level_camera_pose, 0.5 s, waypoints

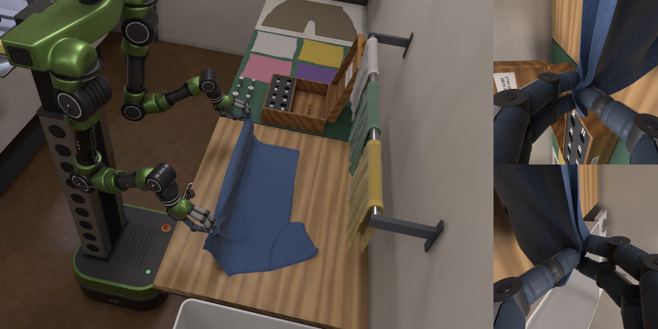R -24 1147 819, 84 43 -34, 43 -90 -9, 0, tips 0 -5 144, 12 15 145, -12 8 148. L 103 1148 1426, 90 44 -3, -43 90 9, 0, tips 0 10 145, 12 -5 147, -12 -5 147. Base. Camera 2128, 6 71 70, 100 -9 0
R494787455584543466543410491000t500500500i500500500m500500500 L526787607590544497457590509000t500500500i500500500m500500500 B500500500

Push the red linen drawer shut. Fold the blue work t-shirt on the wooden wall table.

R473808459567562459563423487000t500523486i500486494m500476487 L504808611578562508438577514000t500475486i500520489m500521489
